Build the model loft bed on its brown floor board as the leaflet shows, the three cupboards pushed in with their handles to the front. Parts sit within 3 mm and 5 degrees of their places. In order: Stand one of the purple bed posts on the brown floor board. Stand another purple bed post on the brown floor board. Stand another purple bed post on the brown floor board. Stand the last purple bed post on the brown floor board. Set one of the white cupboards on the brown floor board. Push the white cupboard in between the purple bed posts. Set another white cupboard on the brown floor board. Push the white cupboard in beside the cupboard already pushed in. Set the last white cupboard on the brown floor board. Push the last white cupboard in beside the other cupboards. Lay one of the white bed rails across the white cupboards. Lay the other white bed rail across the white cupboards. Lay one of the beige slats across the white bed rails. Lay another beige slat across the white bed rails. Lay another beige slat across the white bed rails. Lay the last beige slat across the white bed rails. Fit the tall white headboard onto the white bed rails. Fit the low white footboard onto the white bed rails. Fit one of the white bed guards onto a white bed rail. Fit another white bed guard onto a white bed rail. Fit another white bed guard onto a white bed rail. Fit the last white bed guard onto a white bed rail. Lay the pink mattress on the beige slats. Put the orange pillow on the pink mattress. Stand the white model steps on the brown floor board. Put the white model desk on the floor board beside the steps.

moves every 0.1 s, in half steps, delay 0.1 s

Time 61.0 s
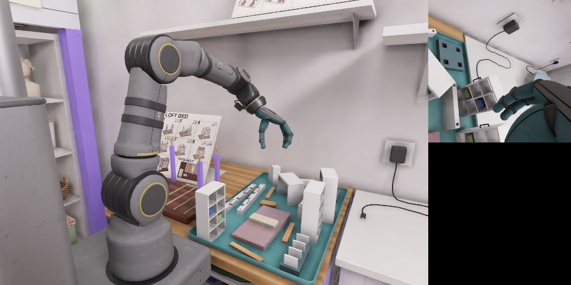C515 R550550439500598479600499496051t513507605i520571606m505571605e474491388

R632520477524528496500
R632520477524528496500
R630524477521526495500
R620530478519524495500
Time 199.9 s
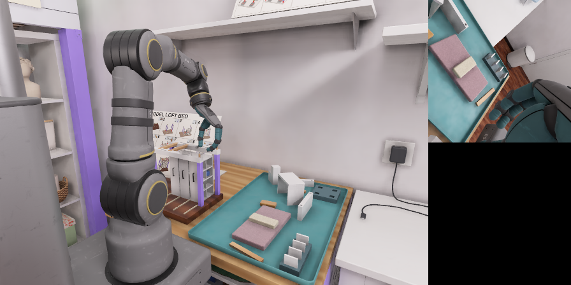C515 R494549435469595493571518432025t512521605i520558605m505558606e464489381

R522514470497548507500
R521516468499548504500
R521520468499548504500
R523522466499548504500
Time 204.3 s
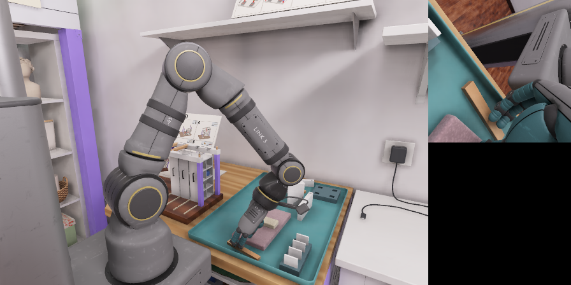C515 R517599398489588547424523439023t512521605i519556605m505558606e486495386

R473502533
R473502533i501504502
R473502531
R471502531i501506502
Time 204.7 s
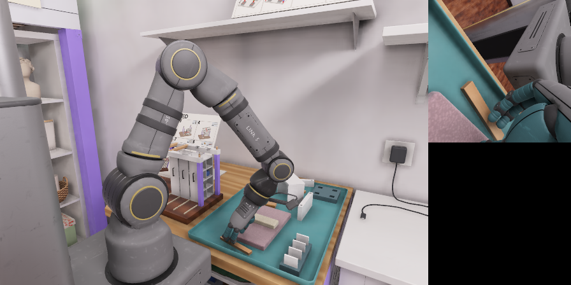C515 R513599403490588547424523439023t512521605i520555605m505558606e484494386

R471502531
R473502533i501507501
R475502530i501508501
R481502523
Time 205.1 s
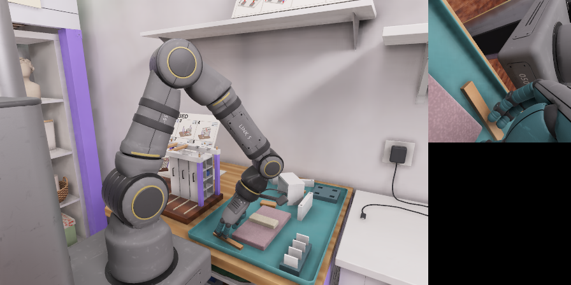C515 R509599408490588547424523439024t512521605i520556605m505558606e482493386

Ri501507501
R495494505i501507501
R498484502
R500472502
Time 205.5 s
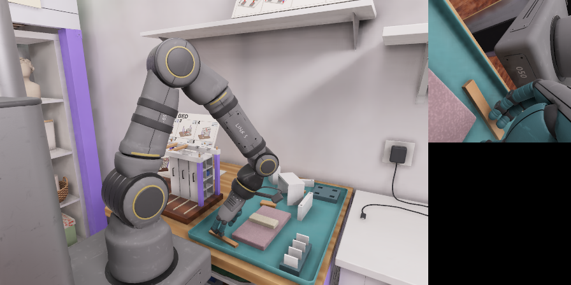C515 R507598410489588547424523439027t512521605i521562606m505558606e480493386

R500464500i500499500
R502472500i499496499
R500484500i499495499
hold
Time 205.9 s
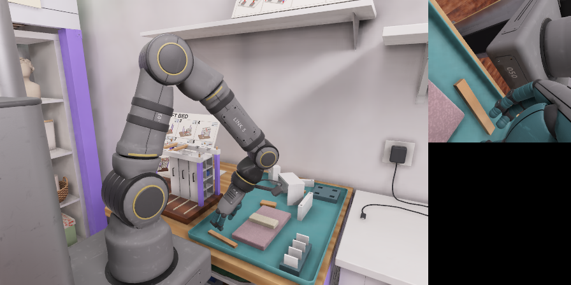C515 R506594410490588547424524439026t512521605i520560606m505558606e478492383

hold
hold
B499503500
B498512500
B495525501
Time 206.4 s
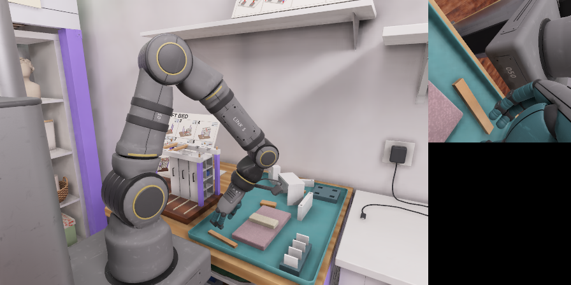C515 R505594410489588547424523439025t512521605i520558605m505558606e476491384

B492538501
B489549501
B487557501
B486562501
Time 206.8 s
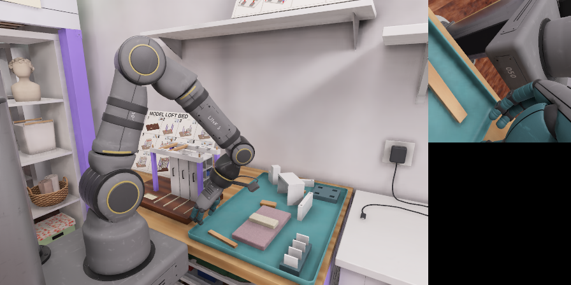C515 R490594417489588547424523439025t512521605i520558605m505558606e463491389

B486563501
B487562501
B488558502
B489551501
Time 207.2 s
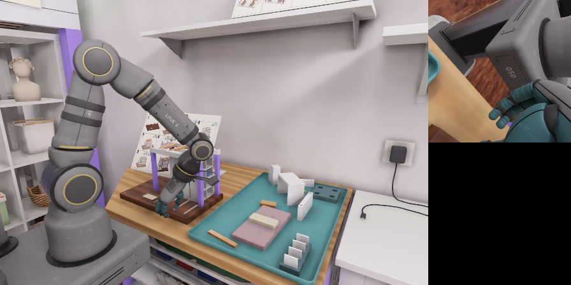C515 R464593426489588547425524439025t512521605i520558605m505558606e438491398

B491541501
B494529501
B497515501
hold
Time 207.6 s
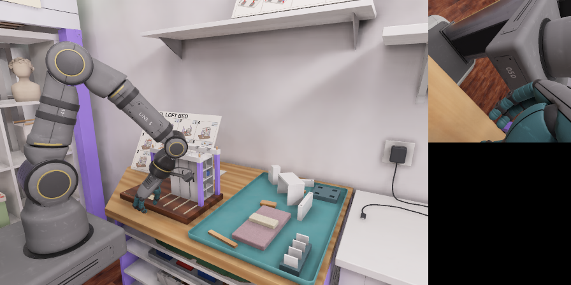C515 R449593433489588547425524438025t512521605i520558605m505558606e420491406

hold
hold
hold
hold
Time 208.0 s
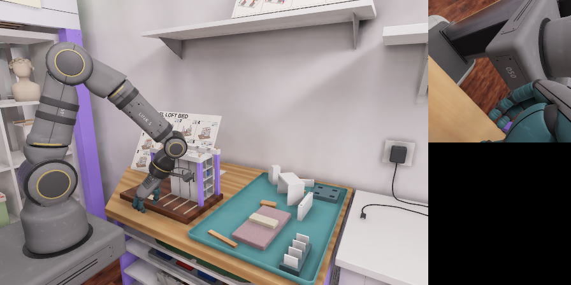C515 R449594432489588547425523438025t512521605i520558605m505558606e420491406

hold
R512492496498490500500
R523482490498480498500
R538472484495470497500
R545466480495462497500
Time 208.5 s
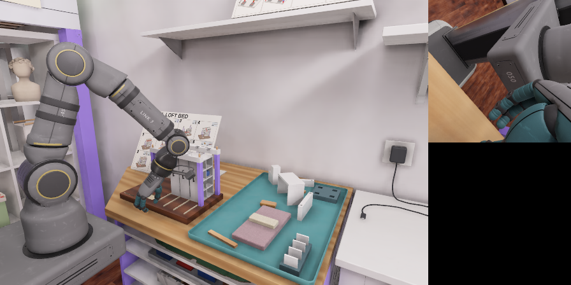C515 R452591431485588545431523431025t512521605i520558605m505558606e421492406

R551464480493456495500
R553462479493454495500
R553464479493452495500
R551464480495454495500
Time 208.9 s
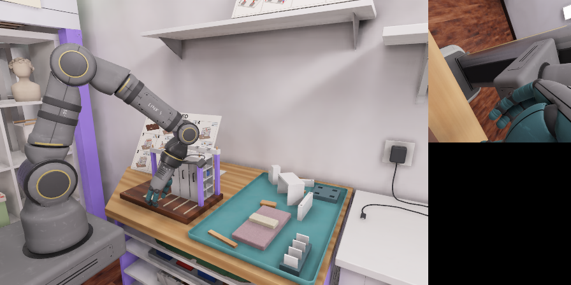C515 R460586428478590538449522417025t512521605i520558605m505558606e422492407

R547468480495452495500
R546470482495454495500
R544474483495452495500
R542476485495454493500
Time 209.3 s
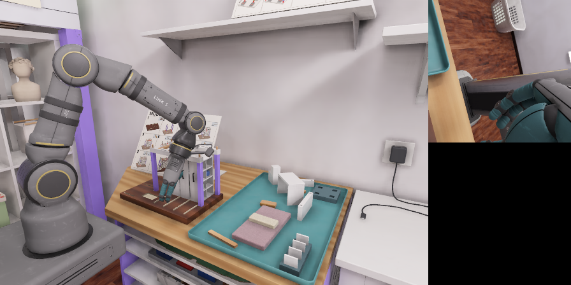C515 R468580423471592527478521405025t512521605i520558605m505558606e423493408

R538478486495452493500
R536480486495454493500
R534484486497452492500
R532486487497454492500
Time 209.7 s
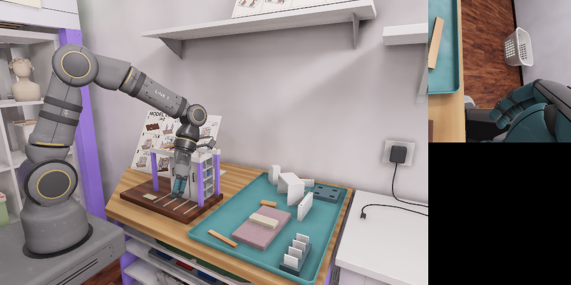C515 R474577421469593517503519402025t512521605i520558605m505558606e422492408

R531490489499452492500
R527492490499454492500
R525496490499452492500
R523498490499454492500
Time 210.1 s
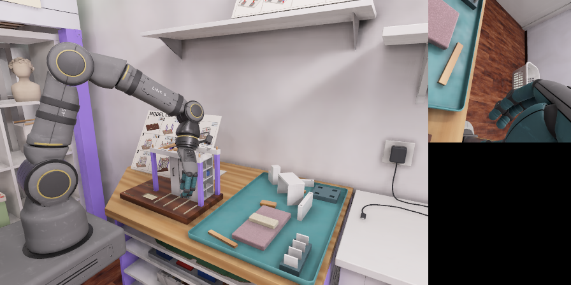C515 R479575418470595506534517408025t512521605i520558605m505558606e420491406

R523500490499454492500
R523500492499454492500
R521498493501452492500
R521498493501452492500
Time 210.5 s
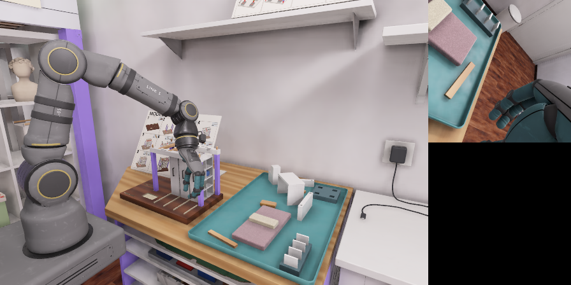C515 R483575416473596498559515420025t512521605i520558605m505558606e417490403

R521498491503452491500
R521500491503454493500
R521500491503454493500
R523500490503454493500
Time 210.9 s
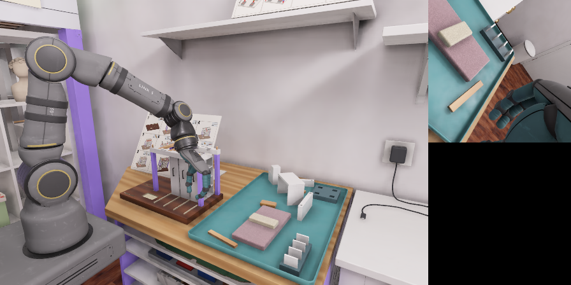C515 R487575415479597493579513440025t512521605i520558605m505558606e413489399

R523500490503454493500
R521500491505452493500
R521498491505452493500
R521500491505452493500
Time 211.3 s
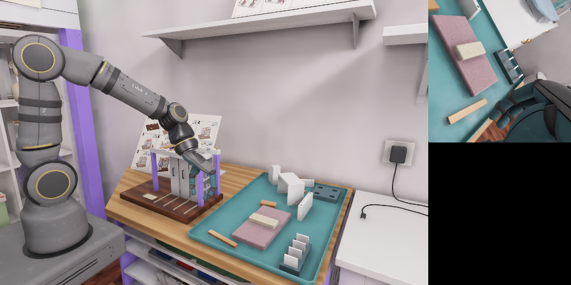C515 R491575413485598490593511465025t512521605i520558605m505558606e410488395

R522500488505454493500
R522502488505454495500
R520504489507454495500
R519506491508454497500
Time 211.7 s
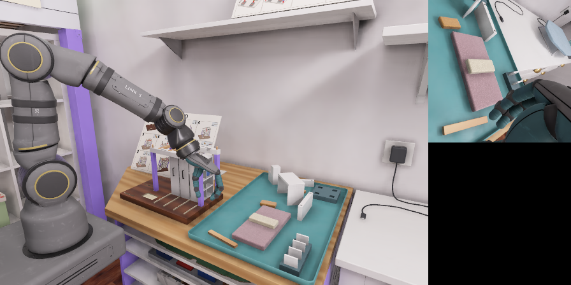C515 R494575411490599489599509489025t512521605i520558605m505558606e408488393

R519510491508452497500
R519512491508452497500
R519514491505454495500
R519518491505454495500
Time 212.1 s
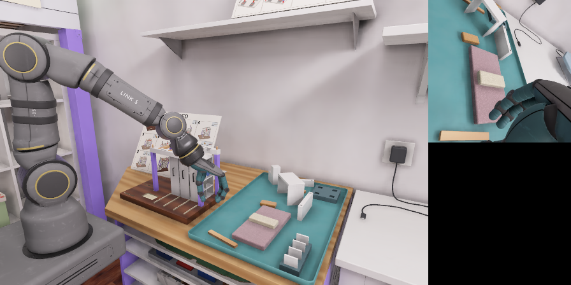C515 R497577410495600492598506520025t512521605i520558605m505558606e409488392

R517522491506454497500
R517526491508454497500
R515530493508454499500
R515534493508454497500
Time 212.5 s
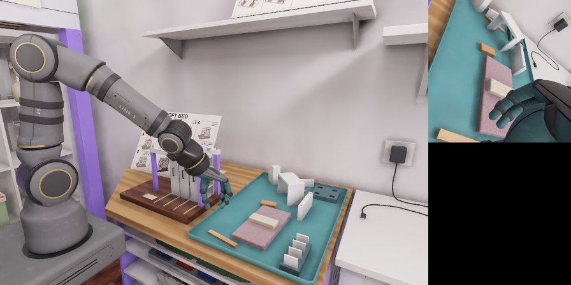C515 R500582408498600495589505545025t512521605i520558605m505558606e415489396

R514526498506466497500
R508516499504480497500
R504504501
hold
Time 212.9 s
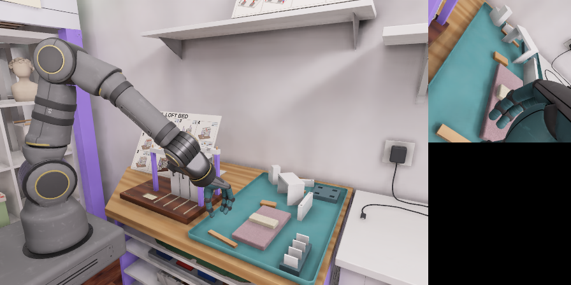C515 R502585407499600497581502558025t512521605i520558605m505558606e421491400

hold
hold
R504520499502484500500
R508540497504472501500
R510558496506470499500
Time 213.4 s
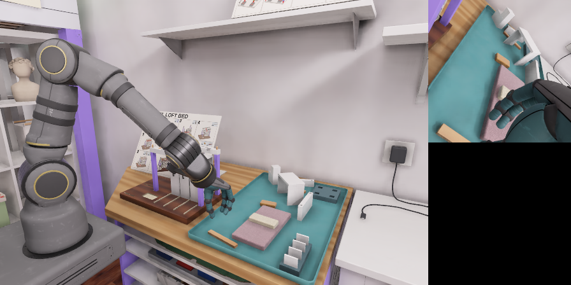C515 R502588407499600498577502564025t512521605i520558605m505558606e424492401

R508560497506476499500
R504544497
hold
hold
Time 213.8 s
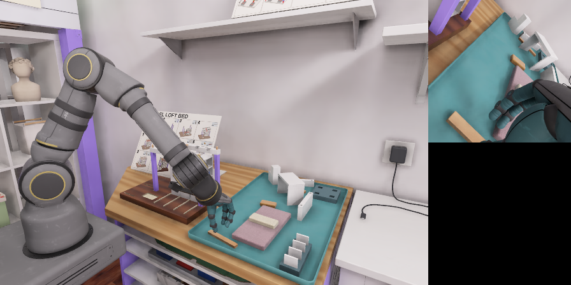C515 R503596407500600500570500572025t512521605i520558605m505558606e432495404

hold
hold
R500514502
R498528502
R498538502
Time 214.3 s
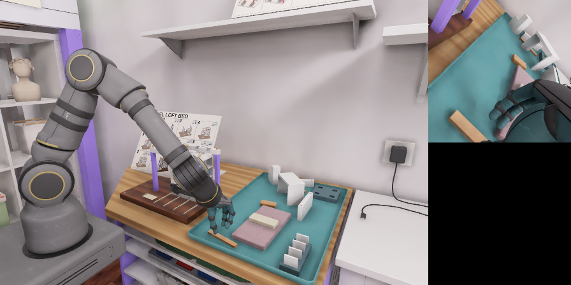C515 R503597407500600501569500572025t512521605i520558605m505558606e433496404

R500538502
R500526502
hold
R500504500
